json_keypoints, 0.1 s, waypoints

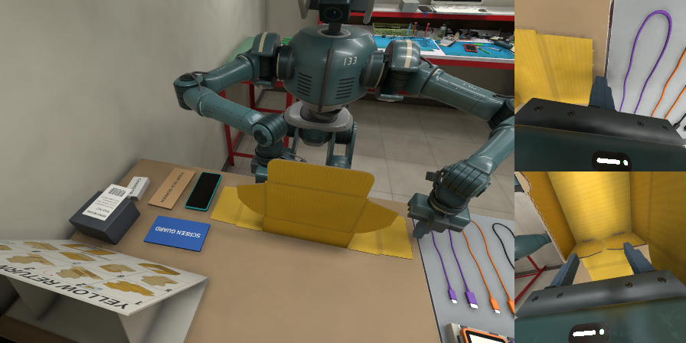R 472 -102 88, 0 0 -100, 100 2 0, 81. L 469 307 28, 0 0 -100, 16 99 0, 0. Base. Camera 901 -9 606, -68 -20 -71, -26 97 -2
{"right": {"points": [472.7, -102.4, 207.7, 421.7, -103.1, 87.9, 522.9, -101.1, 87.6]}, "left": {"points": [469.6, 307.8, 148.0, 470.6, 317.3, 28.0, 467.5, 297.5, 28.1]}, "base": [0.0, 0.0, 0.000]}

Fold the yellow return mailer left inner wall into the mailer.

{"right": {"points": [471.1, -102.6, 193.6, 420.1, -103.8, 73.7, 521.7, -101.5, 73.6]}, "left": {"points": [470.8, 307.6, 128.3, 472.1, 318.0, 8.3, 468.8, 297.9, 8.3]}, "base": [-0.3, 0.0, 0.000]}
